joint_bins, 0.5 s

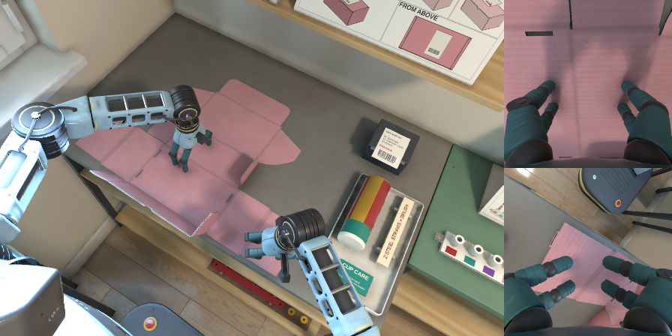R joints 74 47 -81 105 -89 81 109, 443 -128 41, -8 24 -97, -58 78 24, 34, tips 19 -25 109, 19 25 109, -19 25 109, -19 -25 109. L joints 87 33 -99 69 -89 79 36, 571 209 16, 0 0 -100, 100 -1 0, 92, tips 19 54 131, 19 -54 132, -19 -54 132, -19 54 131. Torso joints 604. Base. Camera 182 -206 940, 42 23 -88, 56 -83 5

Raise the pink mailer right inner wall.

118 139 134 114 135 112 166 76 128 128 128 128 128 128 128 128 128 128 128 128 128 128 128 128 128 128 128 176 128 128 128 128 128 128 128 127 127 128 128 128 128 128 128 128
